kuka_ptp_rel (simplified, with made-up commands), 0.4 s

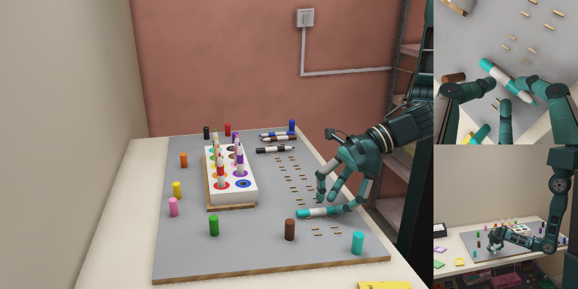R joints -35 0 104 -56 -63 -120, 488 121 54, 45 -14 -88, -84 27 -47, 33, tips 0 -25 152, 21 12 153, -22 12 153. Torso joints 701. Camera 947 638 498, -32 -85 -41, -93 38 -6

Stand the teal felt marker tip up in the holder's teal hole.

PTP_REL {A1 0.08, A2 -0.19, A3 -2.78, A4 -1.31, A5 1.69, A6 2.80}
